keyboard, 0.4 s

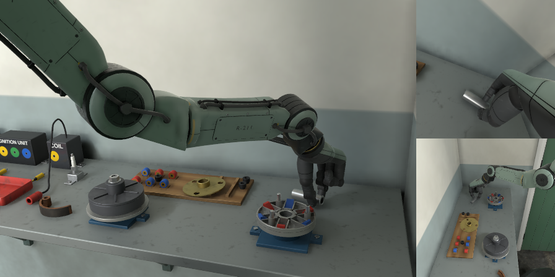R 223 468 883, 3 100 3, 69 -4 72, 7, tips 20 39 148, 21 77 150, 8 53 80, -13 49 72. Base. Camera 493, -2 34 94, 100 5 0

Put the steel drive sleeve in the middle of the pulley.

> a4 r15 w4 x7 middle 0 0 -2 ring 0 1 -3
